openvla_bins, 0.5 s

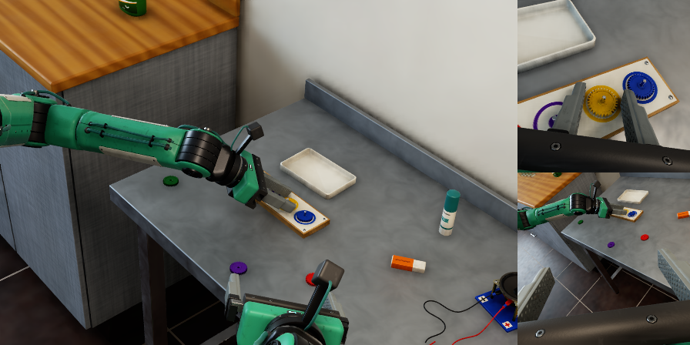R 28 149 1055, -6 -27 96, 97 21 12, 110. L 54 51 1687, 79 41 46, 13 61 -78, 38. Camera 1093, 3 -79 -61

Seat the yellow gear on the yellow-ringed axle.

128 128 128 128 128 128 255 117 124 96 128 134 136 111
